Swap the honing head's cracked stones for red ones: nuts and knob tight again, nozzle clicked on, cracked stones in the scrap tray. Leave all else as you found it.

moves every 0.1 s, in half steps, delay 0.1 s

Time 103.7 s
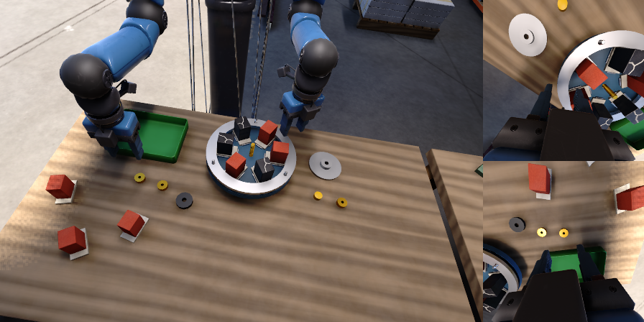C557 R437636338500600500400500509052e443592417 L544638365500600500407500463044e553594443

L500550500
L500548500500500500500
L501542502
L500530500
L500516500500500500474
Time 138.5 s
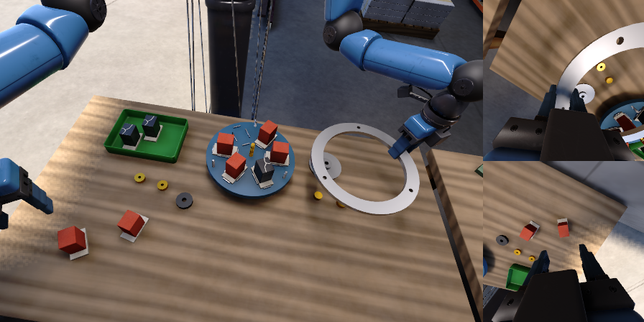C557 R408618291500600500409500458060e428561368 L612629343500600500407500463029e571587410

R501538502e500538500 L498536501e500538500
R500548500e500540500 L497544499e500540500
R500548500e499540498 L497544499e500540500
R498542501e500540500 L498538501e500540500
R498536501e500540500 L498532501e502540499
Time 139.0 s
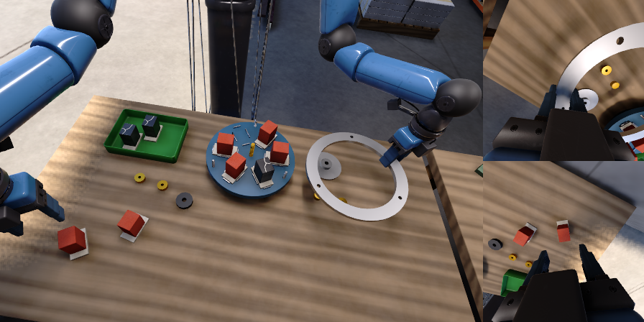C557 R409630291500600500409500458060e428571368 L612640343500600501407500463029e571596410

R499536503e500540500 L498532501e502540499
R499536503e500540500 L500534500e501540497
R501540502e500540500 L500536500e500540500
R500538500e500540500 L498534501e500540500
R500538500e499540498 L498534501e500540500
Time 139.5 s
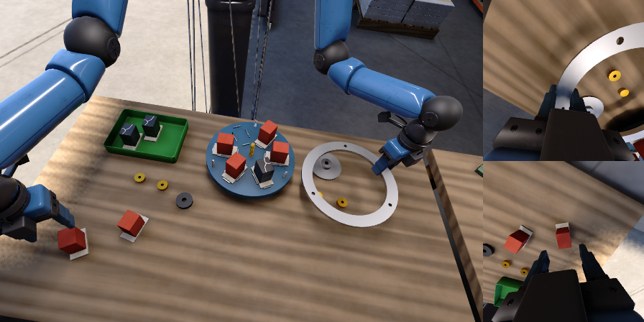C557 R408641291500600500409500458060e428582368 L612651343500600500407500463029e571607410

R498538501e500540500 L498534501e500540500
R499534503e498540501 L498530501e501540497
R499524503e500540500 L498520501e501538497
R499512503e500522500 L498508501e501522497
hold
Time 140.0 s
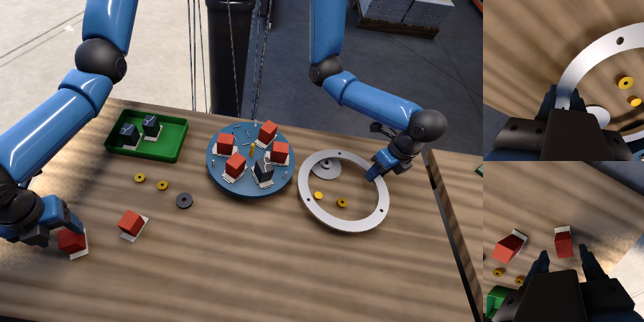C557 R408650291500600500409500458060e428593369 L612661343500600500407500463029e571618410

R500498500
hold
hold
R496510502499502498500
R495522503499504498500
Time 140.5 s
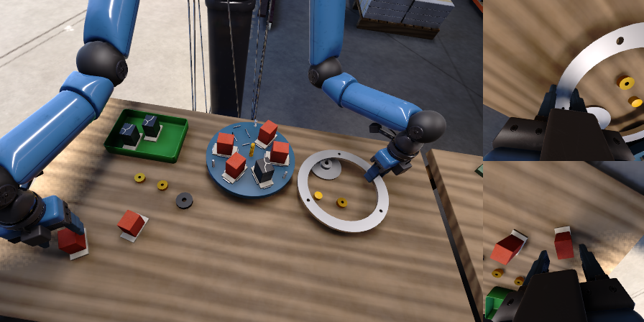C557 R409651291500600500409500458060e428594368 L612661343500600500407500463029e571619410

R496532502500504500500
R498536501
R500528500
R500516500
R500506500
